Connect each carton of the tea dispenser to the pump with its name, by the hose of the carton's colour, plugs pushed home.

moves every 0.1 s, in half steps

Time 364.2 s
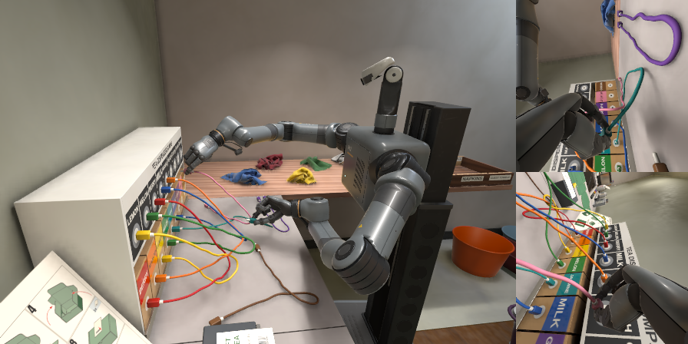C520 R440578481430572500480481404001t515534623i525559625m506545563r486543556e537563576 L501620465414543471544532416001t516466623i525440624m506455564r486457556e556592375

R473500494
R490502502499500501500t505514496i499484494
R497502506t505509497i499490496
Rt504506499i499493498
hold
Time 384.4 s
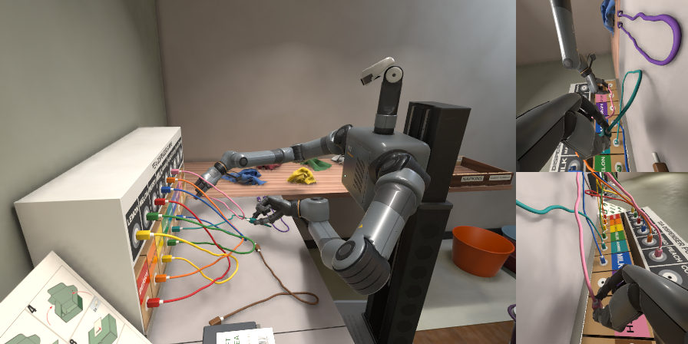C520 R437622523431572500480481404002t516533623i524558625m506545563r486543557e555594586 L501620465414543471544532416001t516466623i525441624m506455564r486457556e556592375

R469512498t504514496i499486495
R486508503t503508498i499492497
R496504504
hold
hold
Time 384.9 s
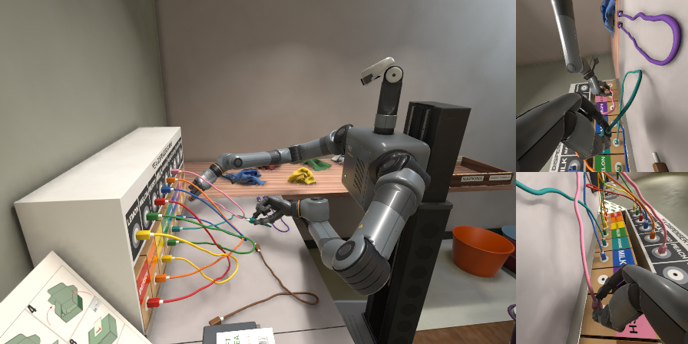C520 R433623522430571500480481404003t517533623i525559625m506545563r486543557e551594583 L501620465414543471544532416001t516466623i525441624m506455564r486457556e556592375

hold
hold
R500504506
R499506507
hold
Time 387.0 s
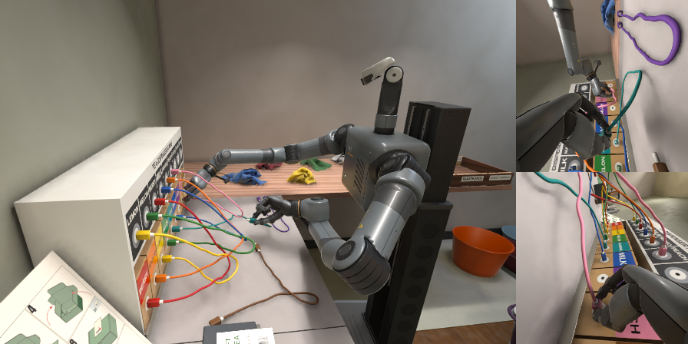C520 R427624521429569490495480402002t516533623i525558625m506545563r486543557e545592577 L501620465414543471544532416001t516466623i525441624m506455564r486457556e556592375

Rt503518494i499482493
hold
R493504504t503520493i498479491
R492504506t504523491i498477489
R487504505500498500500t504524491
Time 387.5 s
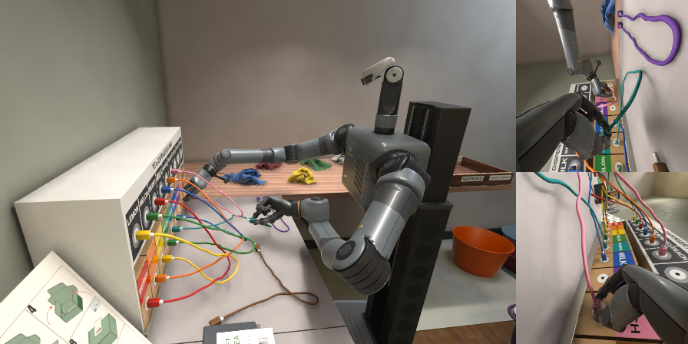C520 R427624522429570490495481402002t515534623i524558625m506545563r486543557e545592577 L501620465414543471544532416001t516466623i525441624m506455564r486457556e556592375

R480504506500492500500i498477489
R472504507501486501500
R465506508500482503500
R459508509500482503500
R458508510500486503500
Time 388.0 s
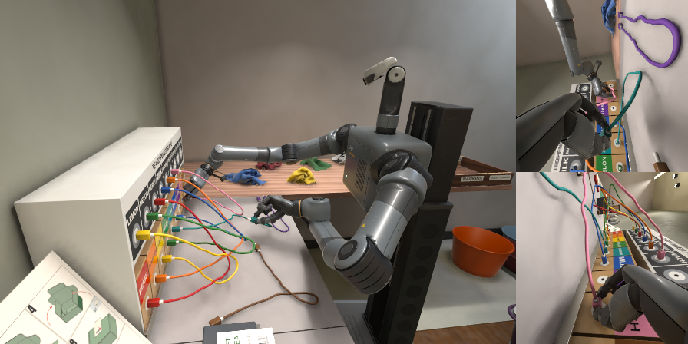C520 R425623522431570480508481402001t517535622i525560625m506545563r486543557e540590570 L502620465414542471544532416001t516466623i525441624m506455564r486457556e556592375

R459508509499490501500
R468506508 Lt505484495
R469506507500502503500
R482506505503518503500
R494506500502530504500
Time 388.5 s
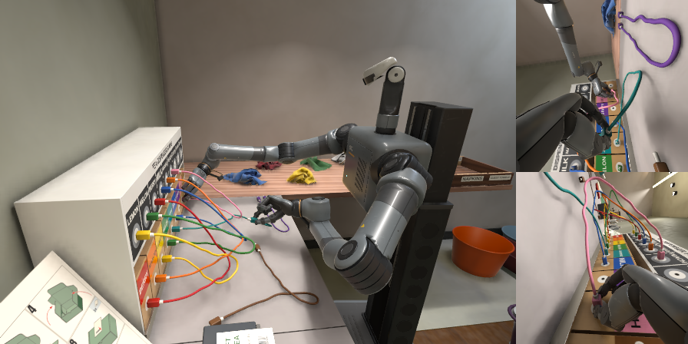C520 R424624522432570480510481402000t519538622i525563626m506545563r486543557e538589568 L501620465414543471544532416001t516466623i525441624m506455564r486457556e556592375

R501504499499528504500
R504504498497520503500
R501504501
R500502503500504500500 L499502504
R499502504t506522491
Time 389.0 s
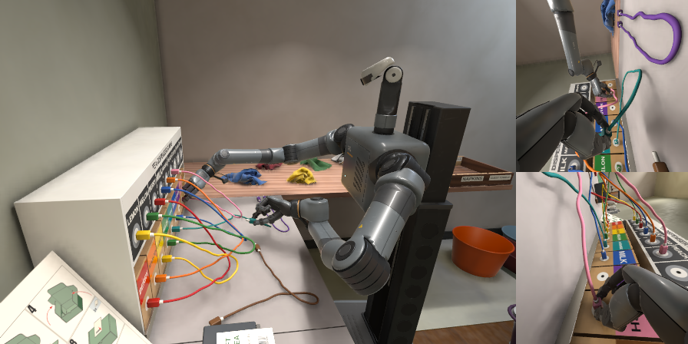C520 R425624521429569490495481402000t515536623i525560625m506545563r486543557e544592576 L500620465414543471544532416001t516466623i525441624m506455564r486457556e556592375

hold
R500502506
hold
hold
Rt505517493i498481492 L488482519501496496500
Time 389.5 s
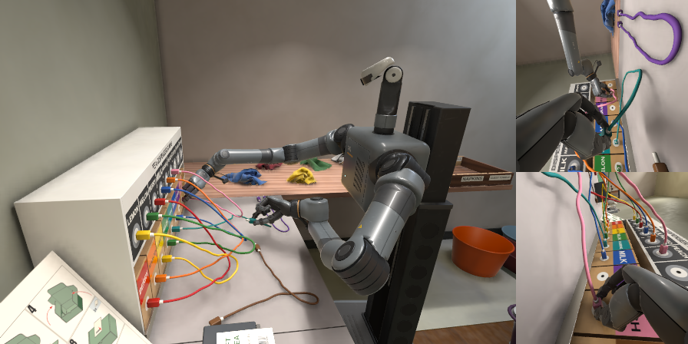C520 R425624522429569490495481402000t515536623i525560625m506545563r486543557e544592576 L500620465415543471545532416001t516466623i525441624m506455564r486457556e556592375

Rt502506498i500493498 L471460534500490492500
Rt500499500i500501500 L459440544501488487500e465478522
Rt500499500i500501500 L452430548501488487500e459470527
R509500505t500498500i500501500e499488507 L448424550501488487500e457466531
R519496504t500497500i500501499 L445424550501490487500e461464530
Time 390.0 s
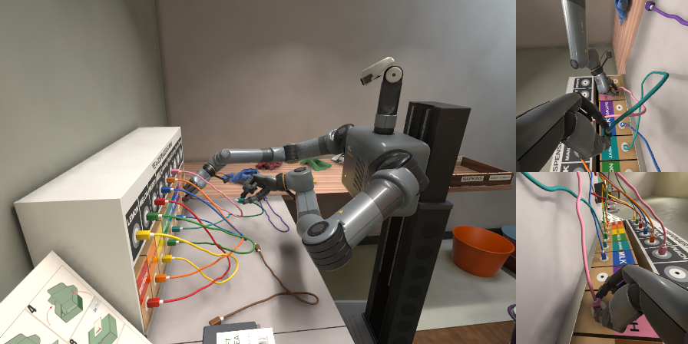C520 R426623522428569490495481402004t515534623i525563626m506545563r486543557e545591577 L490605475423552463556527422001t516466623i525441624m506455564r486457556e542589389

R527494500499498499500t500494500i500504499m500499502r500499502 L444422549501492487500e467460527
R525494499t501494501i500505499m500499506r500499505 L442422547502494489500e471458525
R500506497497496494500t502495501i501503500m500498507r500498506 L438426549502496489500
R474516492497496492500m500499507r500498506 L434430548501498490500
R476500499500500497500t501498500i500499500m500500506r500499505 L428436548501500490500
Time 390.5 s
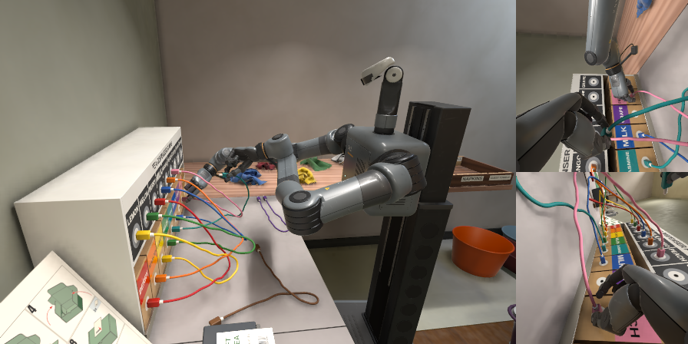C520 R428623521431571487497479402012t516527623i525568625m506543570r487541563e545591578 L474584488431561460563521425001t516466623i525441624m506455564r486457556e530578406

R496482510504506504500 L424442547502502489500
R506480514503506506500r500500502 L421446547504506490500
Rm500500501 L417454548503510491500
R497502503 L414470554504516490500e493470516
L416486561504522490500e495474517
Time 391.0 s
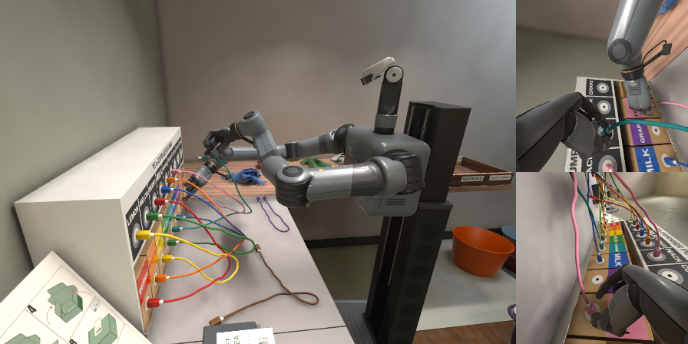C520 R428620521429570491494481402013t516526623i525567625m506544574r487540566e546589580 L451571502436570467559516421001t516466623i525441624m506455564r486457556e525567422

L433506575505528491500e498488517
L452524584505534494500
L455536575506538497500
R499504504 L447538560507538498500
L443530537506524500500
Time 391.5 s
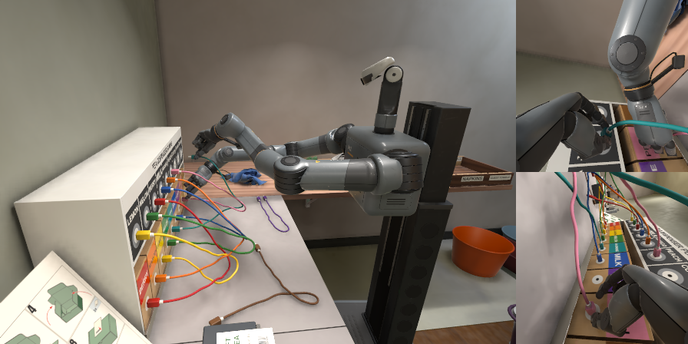C520 R428620521429570491494481402013t516526623i525567625m506544575r487540566e546589580 L438577520434574489534517407001t516466623i525441624m506455564r486457556e526565435

L448516517
L465508508
L482506505
hold
hold
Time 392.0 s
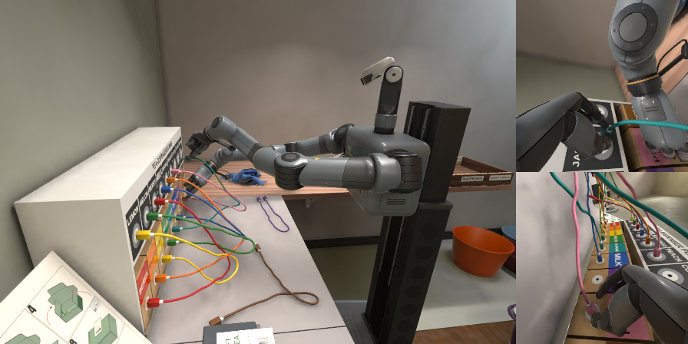C520 R428620521429570491494481402013t516526623i525567625m506544575r487540566e546589580 L432578521433574491532518407001t516466623i525441624m506455564r486457556e526564441

hold
L496502504
hold
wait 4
L493502504500494497500
L490504502500488494500
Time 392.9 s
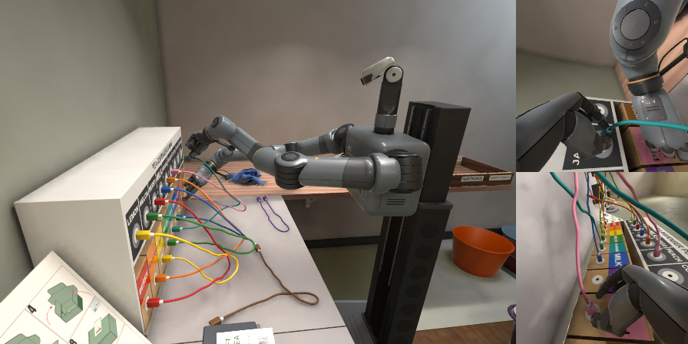C520 R428620521429570491494481402013t516526623i525567625m506544575r487540566e546589580 L431578521434575489535517408001t516466623i525441624m506455564r486457556e526563441

L486502503501490496500
L483502503
L482502505
L483502503
L485502505
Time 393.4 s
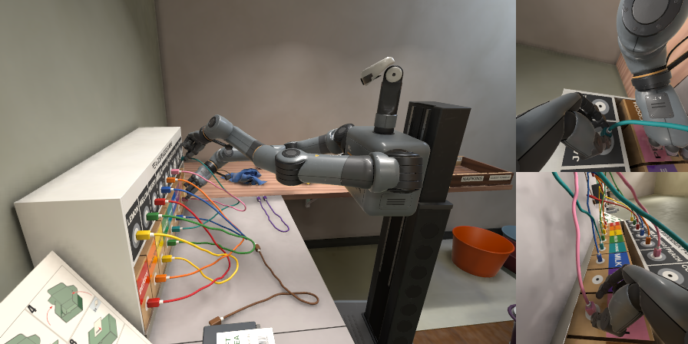C520 R428620521429570491494481402013t516526623i525567625m506544575r487540566e546589580 L429578520436575487538517409001t516466623i525441624m506455564r486457556e527562445

L486502506
L489502506
Lt503483494
hold
hold
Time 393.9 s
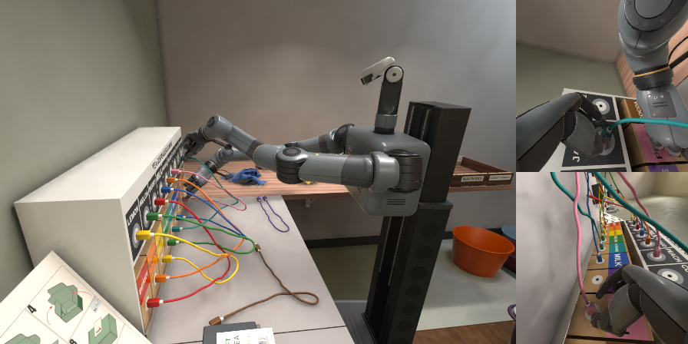C520 R428619521429570491494481402013t516526623i525567625m506544575r487540566e546589580 L428578520436575488538517409001t517466623i525441624m506455564r486457556e528562446

hold
L490504505t503479492i498521490
L486504503t503478492i498522490
L477504501500508500500
L470504497500516500500t504477491
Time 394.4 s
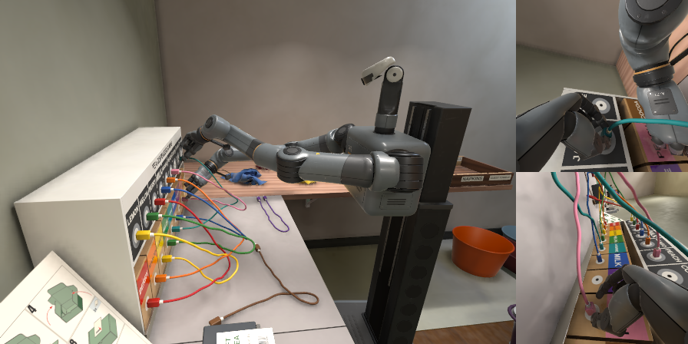C520 R428619521429570491494481402013t516526623i525567625m506544575r487540566e546589580 L426578520435576490534517408001t516466623i525442624m506455564r486457556e528561447

L467504497500520500500
L462508494499518501500
L462508494500516503500
L464506494501512501500
hold
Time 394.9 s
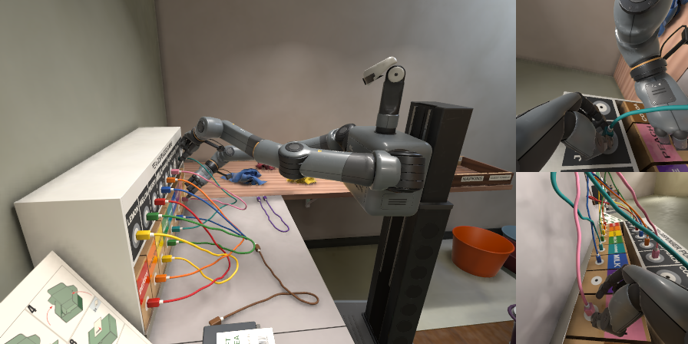C520 R429619522429569491494481402013t516526623i525567625m506544575r487540566e546589580 L425578520435576500521518404002t520467623i525442624m506455564r486457556e528559449

L470508497499498501500
L482508502499486501500
L495508506500474500500
L500506508500474500500
L502504510500480500500
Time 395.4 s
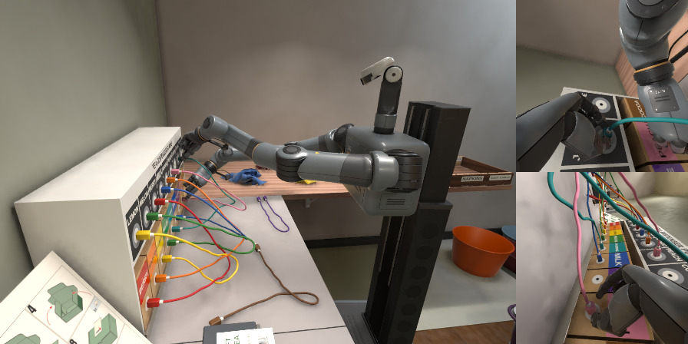C520 R428620522429570491494481402013t516526623i525567625m506544575r487540566e546589580 L425578520435576490534517408001t516467623i525442624m506455564r486457556e528560447

hold
L499502507
R499504504 L499502510t507477491i498520490
hold
R500502506
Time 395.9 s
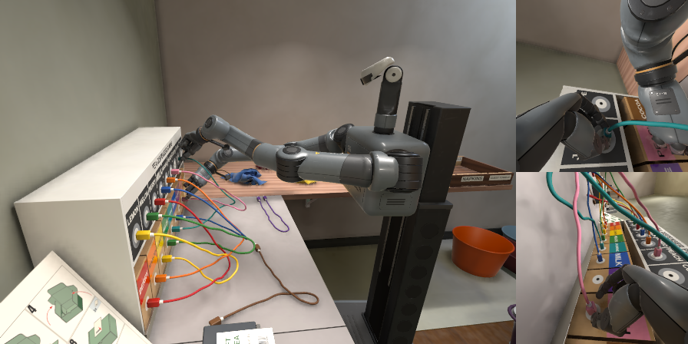C520 R428620521429570490494481402013t516526623i525567625m506544575r487540566e546589580 L426579520436575487538517409001t515466623i525442624m506455564r486457556e528561448

R500502506
R500502506 Lt506482494i499516493
R509500508 Lt502494498i499506498
R522494512 Lt500501500i500499500
R535490519 Lt500501500i500499500
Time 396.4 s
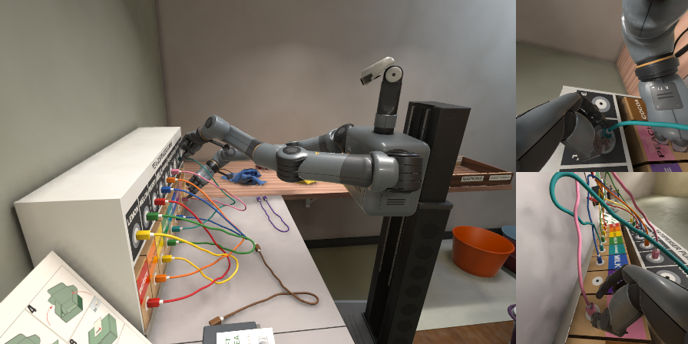C520 R430619522429570491494481402013t516526623i525567625m506544575r487540566e548589582 L426579520436576487538517409003t514467623i525440624m506455564r486457556e528561448

R545488522500502500500 L500500508t500501500i500498500
R558490532499512499500 L510494507t501501500i500498500e484498441
R568492539499522499500 L523488505t501505500i500496500m500500502r500501502e482500428
R572504546499532499500 L535482497t502506500i500496500m500501506r500501505e483506416
R570512548497540500500 L544480491497504500500t502504500m500500506r500503506e485512410
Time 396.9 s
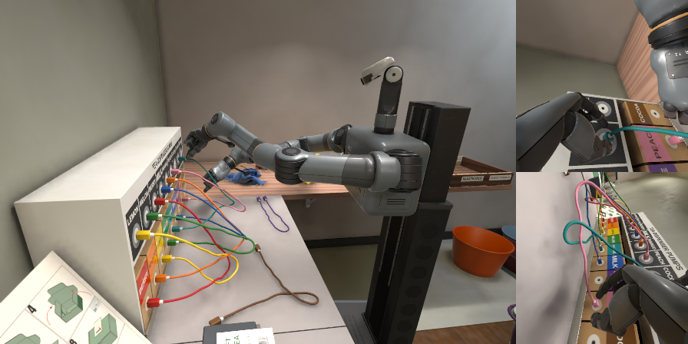C520 R446616531429570502479481404013t516526623i525567625m506544575r487540566e564586596 L431576520435575488538517409010t515473623i525436624m506456566r487458558e526560442

R571520544497546500500e575578502 L559482478497514500500i500497500m500500506r500502506e489514386
R574520538499552499500e574610476 L575482463494526500500i500498501m500500506r500501505e494514363
R583520528499556499500 L584486445494532500500r500500504
R591514514500558500500 L588490432494534500500
R596512502500558500500 L585498426496532499500
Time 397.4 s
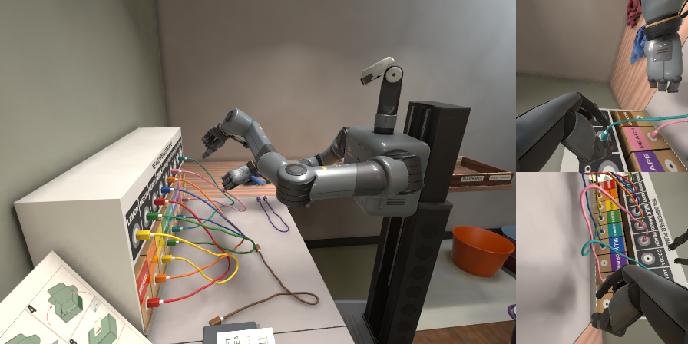C520 R471620539438571534435479427013t516526623i525567625m506544575r487540566e587607593 L453571506432574501514514402013t516474623i525433625m506456574r487460566e526564416

R596510494500556500500 L584506425494532497500
R593510491501556499500 L582516426496532499500
R590510491501558499500 L581522425496532499500
R583512493503558497500 L579530424496530499500
R576512497501558496500 L577536427499530499500
